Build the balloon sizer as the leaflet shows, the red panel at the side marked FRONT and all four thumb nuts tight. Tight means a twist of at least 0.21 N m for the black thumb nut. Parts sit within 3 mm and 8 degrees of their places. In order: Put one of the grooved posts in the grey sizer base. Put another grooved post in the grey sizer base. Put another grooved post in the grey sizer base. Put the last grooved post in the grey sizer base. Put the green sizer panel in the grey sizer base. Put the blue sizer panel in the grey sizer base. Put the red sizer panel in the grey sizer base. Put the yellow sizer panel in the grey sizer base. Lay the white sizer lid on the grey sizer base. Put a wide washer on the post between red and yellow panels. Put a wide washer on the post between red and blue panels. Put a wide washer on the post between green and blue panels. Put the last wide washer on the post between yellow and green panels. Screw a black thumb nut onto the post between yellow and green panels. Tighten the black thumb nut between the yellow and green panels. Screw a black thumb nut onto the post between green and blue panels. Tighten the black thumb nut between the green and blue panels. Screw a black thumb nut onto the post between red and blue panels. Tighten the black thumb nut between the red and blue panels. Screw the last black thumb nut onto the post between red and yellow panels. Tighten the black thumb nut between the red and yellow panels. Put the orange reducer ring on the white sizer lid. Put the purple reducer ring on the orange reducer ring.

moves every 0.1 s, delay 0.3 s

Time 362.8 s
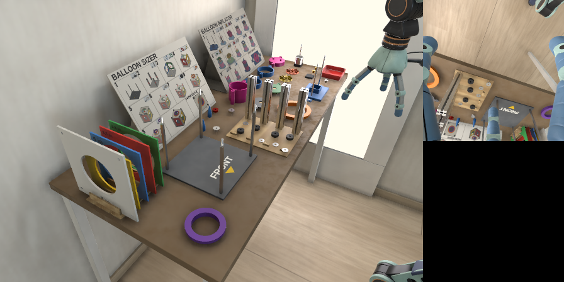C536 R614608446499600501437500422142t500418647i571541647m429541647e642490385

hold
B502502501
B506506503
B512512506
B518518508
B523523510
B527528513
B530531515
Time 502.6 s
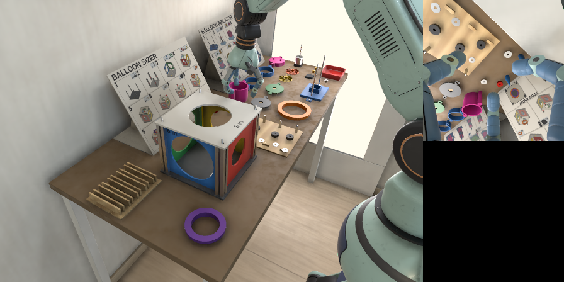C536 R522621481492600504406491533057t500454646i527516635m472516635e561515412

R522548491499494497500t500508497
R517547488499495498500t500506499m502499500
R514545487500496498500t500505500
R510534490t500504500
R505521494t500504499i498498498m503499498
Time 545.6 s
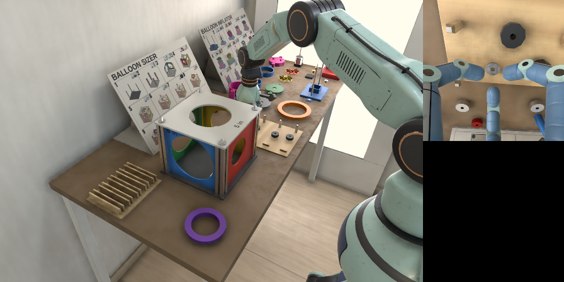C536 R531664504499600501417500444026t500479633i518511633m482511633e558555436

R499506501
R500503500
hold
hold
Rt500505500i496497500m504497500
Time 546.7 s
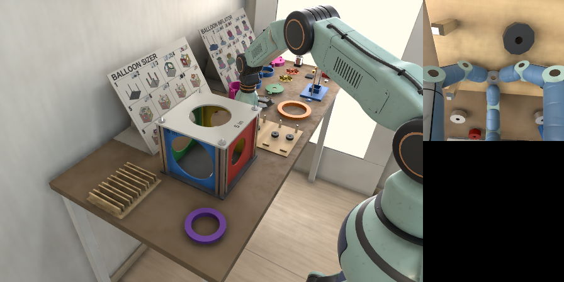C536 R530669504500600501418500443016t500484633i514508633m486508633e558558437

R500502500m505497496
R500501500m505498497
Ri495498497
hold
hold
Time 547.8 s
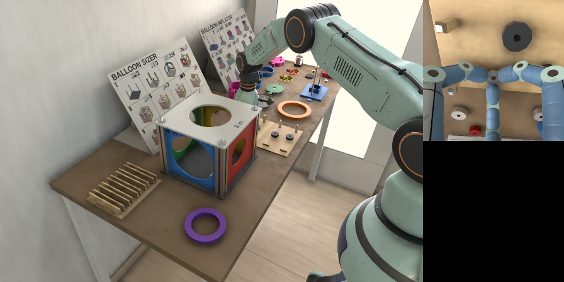C536 R530667504500600501418500443015t500484632i514507633m486507633e558557437

R480456491500500500500
R478457490
R477459488
R475461487
R471465484
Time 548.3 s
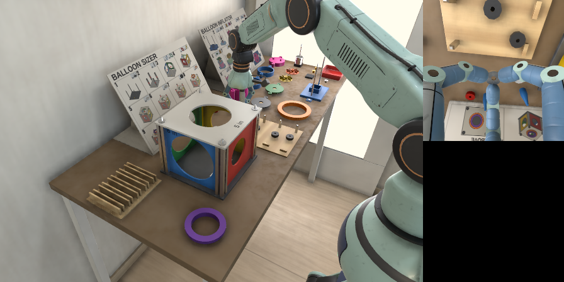C536 R520643499500600501418501443015t500484632i514507633m486507633e555540428

R468469482
R466472479
R465474478
R466477478
R470481479
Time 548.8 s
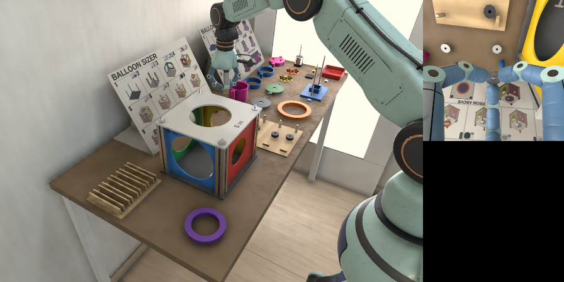C536 R505623491500600501418501443015t500484632i513507633m486507633e549533420

R478487485499500501500
R486492491
R493496496
hold
hold
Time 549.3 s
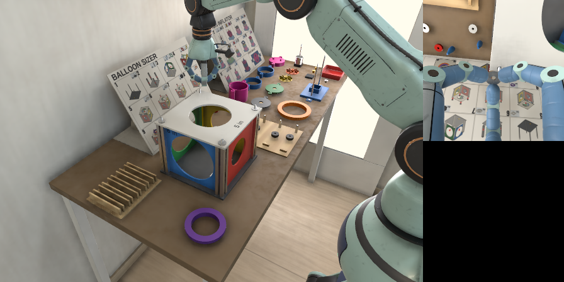C536 R489613480499600501418500443015t500484632i513507633m486508633e544531415

hold
R500502500
R500504500
R499505500
R499505501
R499505501
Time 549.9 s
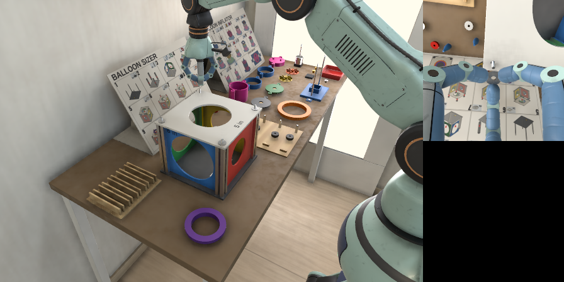C536 R488612480499600500418499443015t500484632i513507633m486508633e544532415

R499505501
R499505500
R500505500t500502499i495497497m505497496
R500505500
R500505500
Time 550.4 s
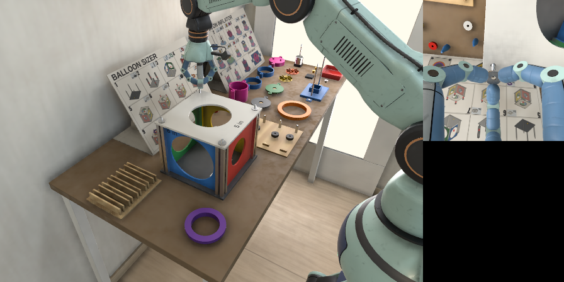C536 R488615480499600500418499443015t500484632i513507633m486508633e543533415

R500506500
R500506500
R500505500
R500505500
R500505500
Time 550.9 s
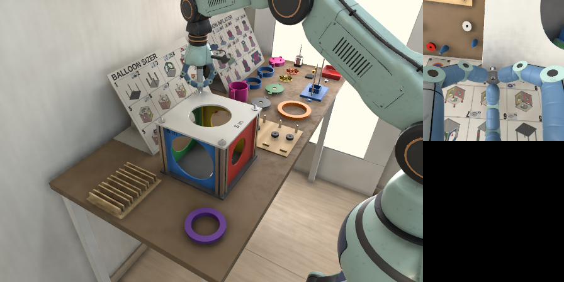C536 R488618480499600500418499443015t500484633i513507633m486507632e543534416

R500505500
R500505500
R500505500
R500504500
hold
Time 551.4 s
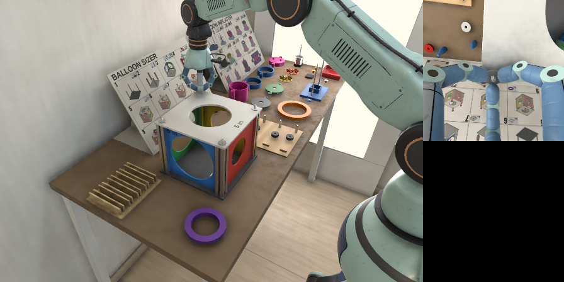C536 R488621480499600500418499443015t500483633i513507633m486507632e542535416

hold
Rt500501500i498499499m503499499
R500501500t500500501i500500501m501500500
R500500500t500498500i502501500m498501500
R500499500t500495500i504502500m496502500
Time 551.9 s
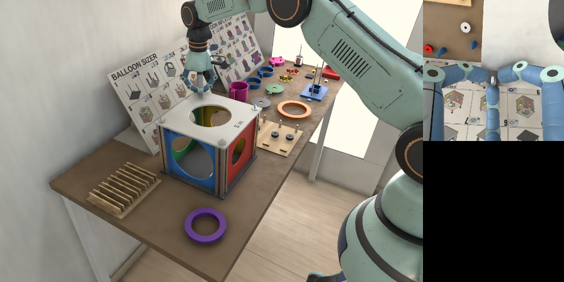C536 R488622480499600500418499443015t500484632i513507632m486507632e542535416

R500496500t500490500i509506500m492505500
R502492501t500492500i508505500
R509488505t500496500
R518487509i502501500
R530494514
R538504517m500501500
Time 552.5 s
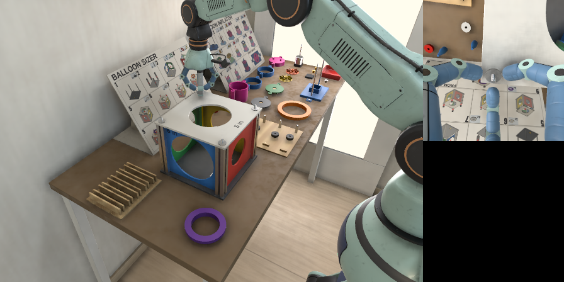C536 R488619480499600500418499443033t500474633i521512632m479511633e544534416

R541514517
R540522514
R537529510
R535534507
R533538506
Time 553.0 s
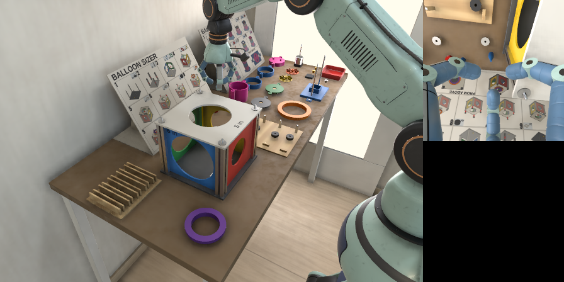C536 R507621488499600500418499443035t500474633i522513633m478513633e552530420

R532540504
R531540503
R530538503
R529538503
R526534503
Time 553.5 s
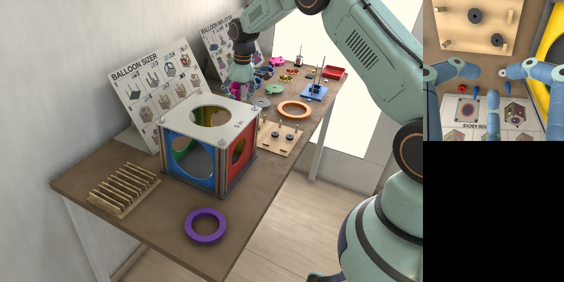C536 R526641492499600500418499443035t500474633i522513633m478513633e558534426

R519525502
R512516501
R505507500
hold
R500500500
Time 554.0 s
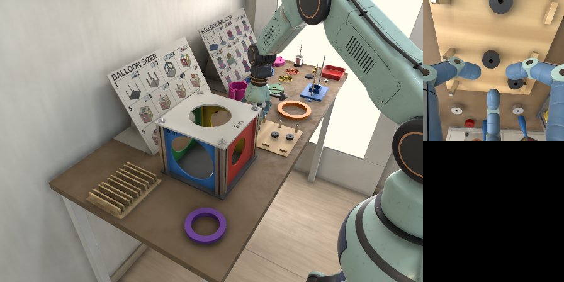C536 R539659494499600500418499443035t500474633i522513633m478513633e562540432

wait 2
R500502500
R500505500
R500509500
R499513500
R499514500
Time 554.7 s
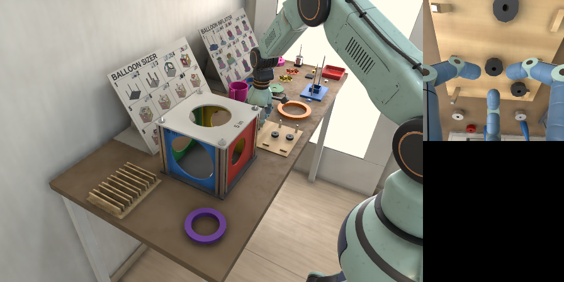C536 R540661494499600501418500443035t500474633i522513633m478513633e562541432

R500513500
R500510500501500500500
R500506500
R500503499
hold
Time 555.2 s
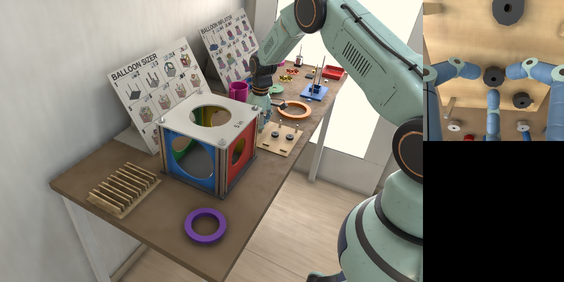C536 R540667494499600500418500443035t500474633i522513633m478513633e561545434

hold
hold
Rt500505500i496498500m504497500
hold
Rt500505500i496498500m504497500
Rt500503500i496498500m505498500
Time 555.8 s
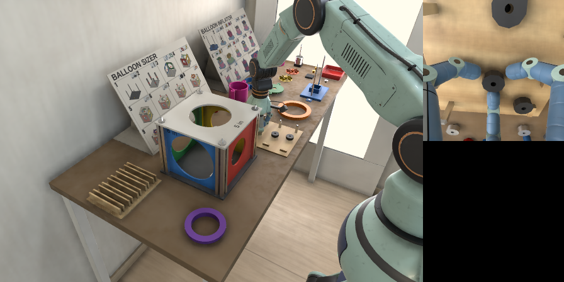C536 R540669494499600501418500443033t500475633i521512633m479512633e561546434

Rt500503500i496498500m505498500
Rt500499499i499500499m501500499
R500500500t500501498i496498497m504498497
Rt500504497i493496495m507496495
Rt500506496i491495494m509495494
Rt500505497i492495495m508495495
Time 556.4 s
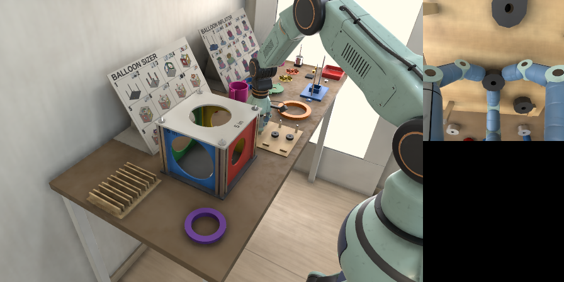C536 R540668494499600501418500443024t500479633i518510633m483510633e561546434

Ri493496496
hold
R500499500m507496496
hold
hold
hold
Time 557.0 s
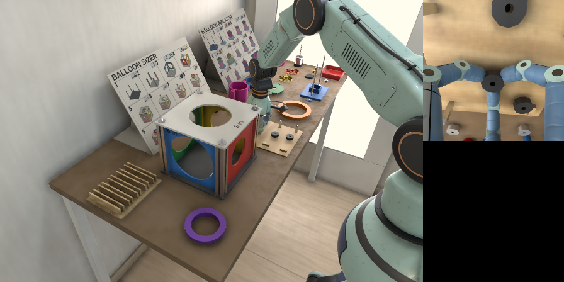C536 R540669494499600501418500443021t500480631i516509631m484509632e561546434

R499495500500499500500
R497488500500498500500
R493476499500494500500
R488465498500489499500
R482460497500483499500
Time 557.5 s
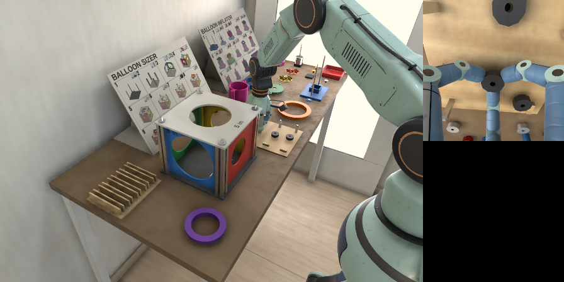C536 R539667494499600501418500442021t500480631i516509631m484509632e561545434

R477457496499477500500
R474457496499474500500i494495497m507495496
R473458496500474500500
R471459495500472500500
R468461494500471500500
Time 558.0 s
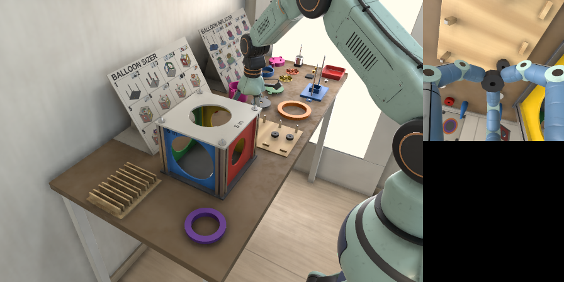C536 R528644492499600501444501417021t500480631i516509631m484509632e558533426

R466465493499469500500
R463468491499467499500
R460472488500466500500
R459476486500467500500
R459480485500471500500
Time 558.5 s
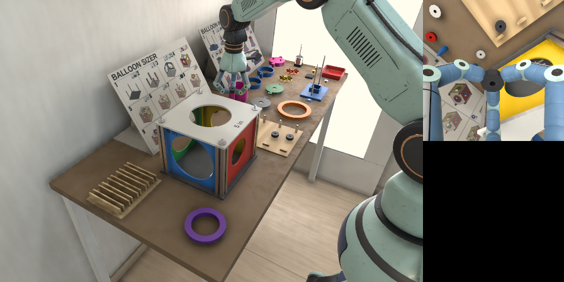C536 R513625488499600501492501400021t500480631i517509632m484508632e554528420

R463485486499477500500i493496496m506495496
R472490489499485500500
R483494494500493501500
R492497497
hold
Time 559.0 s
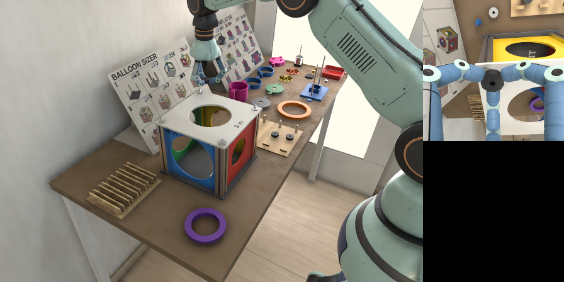C536 R491613481500600501544501410021t500480631i516509632m484508632e546530415

R500500500500500500500
hold
Ri494495496m506495496
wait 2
R500503500
R500505500
R499506500
R499505500
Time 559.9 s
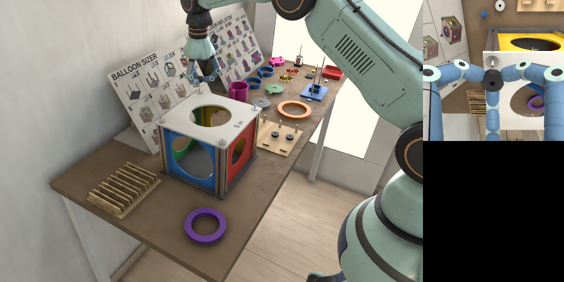C536 R488612479499600501548501412021t500480632i516508632m484508632e544531414

R500505500
R500505500
R500505500
R500505500
R500506500
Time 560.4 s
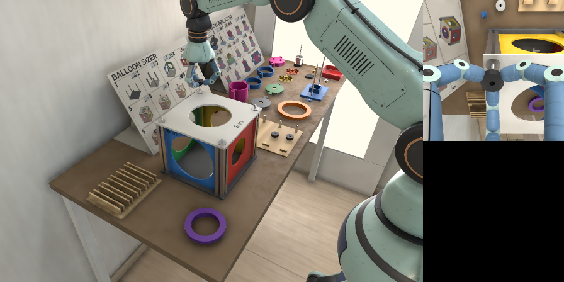C536 R488615479499600501548501412021t500480632i516508632m484508632e543533415

R500506500
R500505500
R500505500
R500506500
R500506500
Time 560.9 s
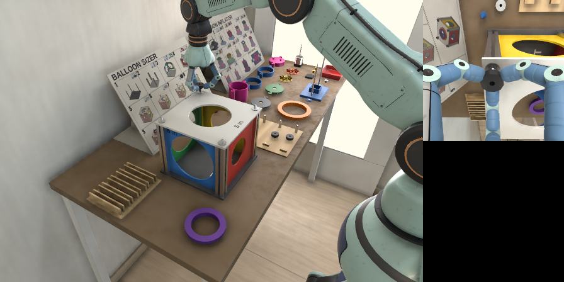C536 R488618479499600501548501412021t500480632i516508632m484508632e543534415

hold
hold
hold
R499501500500512500500i494495495m505494496
R499501500500527500500
